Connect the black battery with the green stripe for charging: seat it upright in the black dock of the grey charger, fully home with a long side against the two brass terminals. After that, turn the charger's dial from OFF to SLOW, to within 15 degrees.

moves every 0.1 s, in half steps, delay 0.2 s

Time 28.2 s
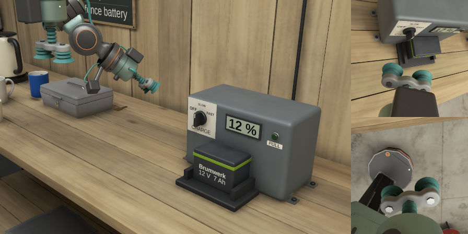C520 R451533408501600501581500442040e402475352 L485567479576564514539473412040e393478489

hold
hold
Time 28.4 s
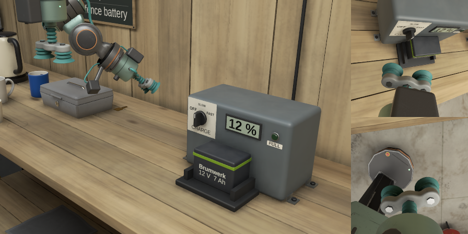C520 R451533408501600501581500442040e402475352 L485567479576564514539473412040e393478489

hold
hold
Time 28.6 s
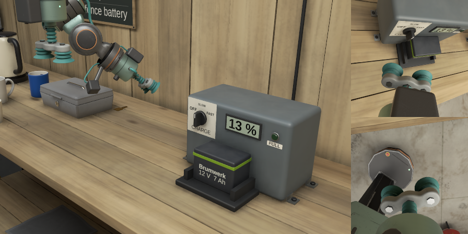C520 R451533408501600501581500442040e402475352 L485567479576564514539473412040e393478489

hold
hold
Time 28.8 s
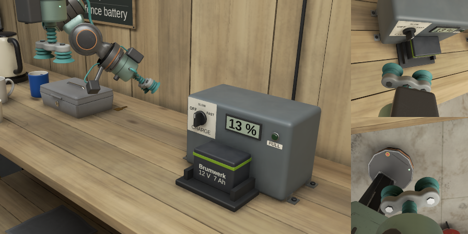C520 R451533408501600501581500442040e402475352 L485567479576564514539473412040e394478489

hold
hold
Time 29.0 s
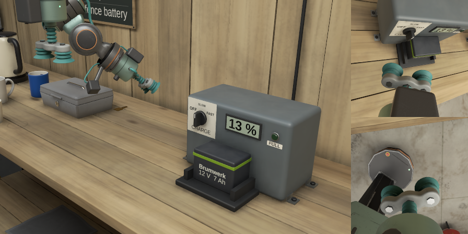C520 R451533408501600501581500442040e402475352 L485567479576564514539473412040e394478489

hold
hold
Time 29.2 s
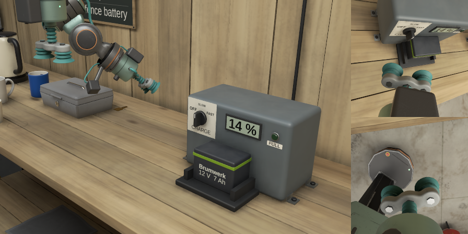C520 R451533408501600501581500442040e402475352 L485567479576564514539473412040e394478489

hold
hold
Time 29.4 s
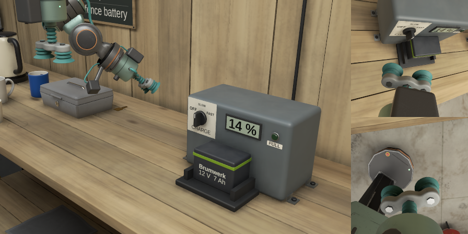C520 R451533408501600501581500442040e402475352 L485567479576564514539473412040e393478489

done
